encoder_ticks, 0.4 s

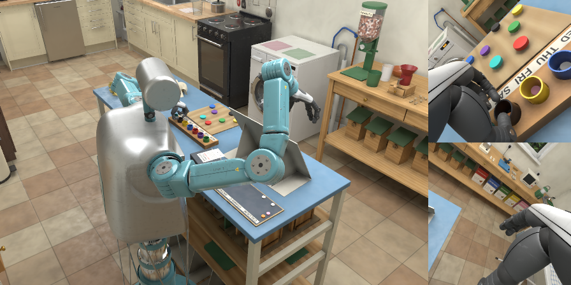R joints 114 38 -55 90 75 -113 44, 489 -231 487, 0 0 -100, 100 0 0, 96, tips 15 -12 123, 21 106 124, 4 106 125. L joints 85 99 -112 75 118 -25 -26, 333 693 43, 0 0 -100, -96 -27 0, 12, tips 17 -28 106, 17 -66 108, 6 -43 74. Torso joints 369. Base. Camera -134 -1122 1090, 29 79 -55, 94 -35 0
3343,2479,1425,3068,2898,761,2552,96,15,-12,123,21,106,124,4,106,125,3017,3180,772,2904,3394,1769,1754,12,17,-28,106,17,-66,108,6,-43,74,369,0,0,2048

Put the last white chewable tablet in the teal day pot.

3343,2479,1425,3068,2898,761,2552,96,15,-12,123,21,106,124,4,106,125,2963,3222,851,3031,3242,1768,1898,12,17,-28,106,17,-66,108,6,-44,74,369,0,0,2048
